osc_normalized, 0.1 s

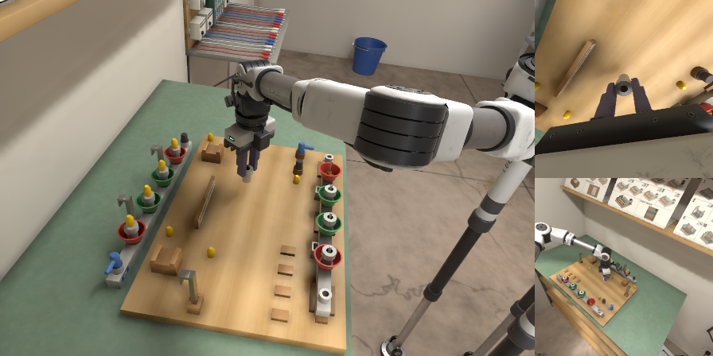R 734 -59 98, 1 0 -100, -56 -83 -1, 26. Base. Camera 638 628 652, 5 -77 -64, -99 -14 9

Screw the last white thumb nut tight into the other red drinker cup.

[-0.113, -0.045, 0.045, -0.002, 0.000, 0.248, 0.68, 0.000, 0.000, 0.000]
